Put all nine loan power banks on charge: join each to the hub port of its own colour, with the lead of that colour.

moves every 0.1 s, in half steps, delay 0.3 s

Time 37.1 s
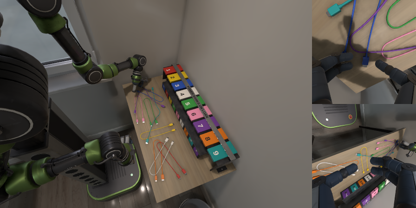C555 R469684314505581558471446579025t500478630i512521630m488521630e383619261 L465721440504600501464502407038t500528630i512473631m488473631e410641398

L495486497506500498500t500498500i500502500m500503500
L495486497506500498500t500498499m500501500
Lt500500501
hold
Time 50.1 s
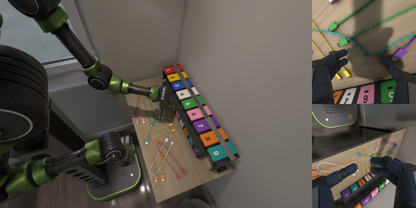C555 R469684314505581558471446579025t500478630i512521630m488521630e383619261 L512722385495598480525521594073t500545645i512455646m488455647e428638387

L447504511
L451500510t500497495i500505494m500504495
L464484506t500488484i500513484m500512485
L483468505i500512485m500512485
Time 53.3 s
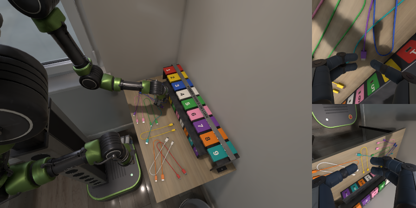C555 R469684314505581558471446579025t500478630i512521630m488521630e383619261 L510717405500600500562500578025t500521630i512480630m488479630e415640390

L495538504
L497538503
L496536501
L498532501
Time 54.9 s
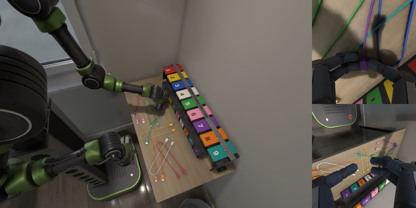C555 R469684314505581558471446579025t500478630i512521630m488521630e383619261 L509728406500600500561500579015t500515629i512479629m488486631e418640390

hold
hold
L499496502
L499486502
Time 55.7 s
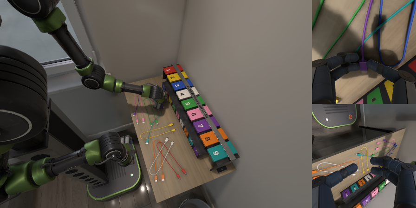C555 R469684314505581558471446579025t500478630i512521630m488521630e383619261 L509727406500600499561500579013t500514628i512482629m488486631e418640390

hold
hold
hold
L498494501500492500500
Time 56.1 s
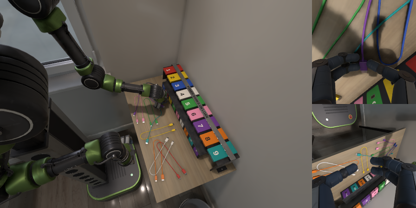C555 R469684314505581558471446579025t500478630i512521630m488521630e383619261 L509727406500600499561500579012t500514628i512483629m488486631e417640390

L500488500500482500500
L501482498500474500500
L505480494502470499500
L510484491502468499500
L513488486500466500500
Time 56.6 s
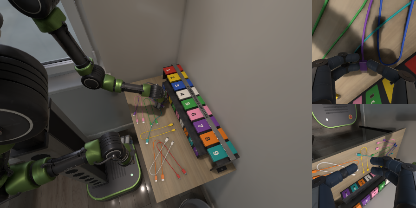C555 R469684314505581558471446579025t500478630i512521630m488521630e383619261 L509726406500600499556500583012t500514628i512483629m488486631e418640390

L516494483501464502500
L518498482501462502500
L519502480500460500500
L519504480500460500500
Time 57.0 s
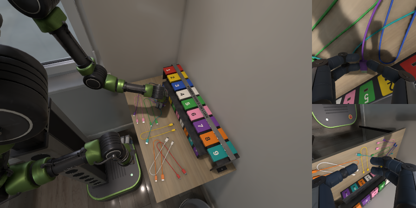C555 R469684314505581558471446579025t500478630i512521630m488521630e383619261 L511723404500600500538500592012t500514628i512483629m488486631e423639389

L519506480500458500500
L517510480500460500500
L513516486500468500500
L508524491498478501500
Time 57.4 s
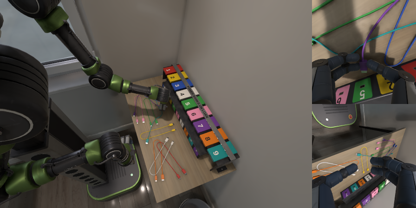C555 R469684314505581558471446579025t500478630i512521630m488521630e383619261 L514724400500600500515500599012t500514628i512483629m488486631e432636388

L503526495
L499522498
L498514499
hold
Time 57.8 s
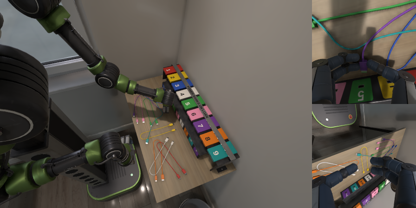C555 R469684314505581558471446579025t500478630i512521630m488521630e383619261 L517727398500600500496500600012t500514628i512483629m488486631e441633387

hold
L498506501
hold
hold
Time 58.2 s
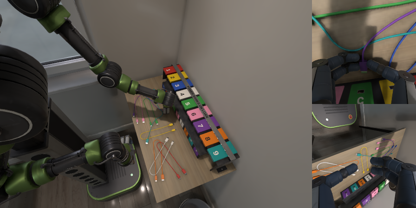C555 R469684314505581558471446579025t500478630i512521630m488521630e383619261 L517729398500600500495500600012t500514627i512483629m488486630e442632386

L498502501500500500500
L498496501
Lt500499500m500501500
Lt500501500i500499500m500499500
Lt500502499i500498500m500498499
Lt500504499i500496500m500497499
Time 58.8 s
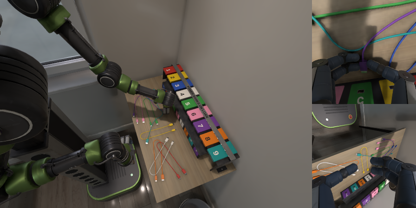C555 R469684314505581558471446579025t500478630i512521630m488521630e383619261 L517728398500600499495501600013t500514628i512483629m488486630e441633387

L498498501i500498500
Lt500502500i500501500m500498500
Li500501500
L498494501
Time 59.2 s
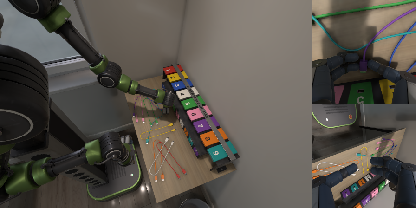C555 R469684314505581558471446579025t500478630i512521630m488521630e383619261 L517728398500600500495501600019t500517627i512480629m488483630e441633387

L498476501
L498454501t500501500m500499500
L498440499m500498500
L496440499t500502502i500499501
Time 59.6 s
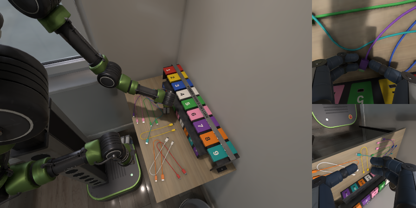C555 R469684314505581558472446579025t500478630i512521630m488521630e383619261 L517727398500600500495500600019t500518627i512481629m488482630e440633387

L498458499t500503502m500498501
hold
Lt500502501
hold
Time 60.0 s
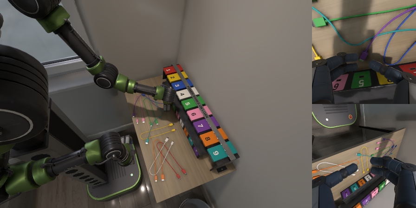C555 R469684314505581558471446579025t500478630i512521630m488521630e383619261 L517717398500600500495500600022t500520628i512480630m488480630e435635387

hold
L502512499500506500500
L506526498500514500500
L510538497502520499500
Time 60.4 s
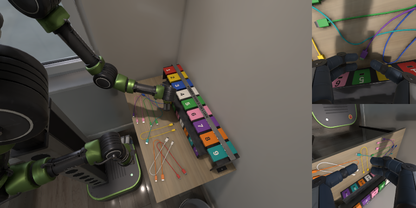C555 R469684314505581558471446579025t500478630i512521630m488521630e383619261 L517717398500600500495500600024t500521629i512480630m488480631e435635387

L512540497502520499500
L508540498
L504534499
L500526500
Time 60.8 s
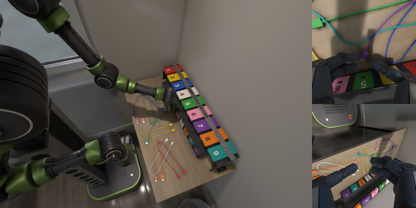C555 R469684314505581558471446579025t500478630i512521630m488521630e383619261 L518723398500600500505500600024t500521629i512480630m488480631e438634387

L496516501
L486508502
L474502504
L475500501
